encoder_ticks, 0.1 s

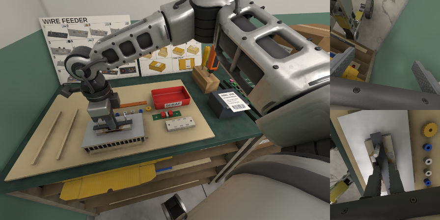R joints 109 14 -113 93 -72 72 0, 433 -22 80, 0 0 -100, 95 -30 0, 15. L joints 132 -2 47 142 33 79 29, 20 375 246, 0 0 -100, 0 100 0, 110. Torso joints 283. Base. Head -30 45. Camera 110 -41 409, 61 -36 -70, -51 -86 0
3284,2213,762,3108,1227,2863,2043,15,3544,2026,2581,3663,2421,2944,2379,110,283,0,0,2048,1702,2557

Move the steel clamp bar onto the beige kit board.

3297,2216,774,3106,1240,2879,2039,0,3545,2026,2581,3663,2421,2944,2378,110,283,0,0,2048,1702,2557
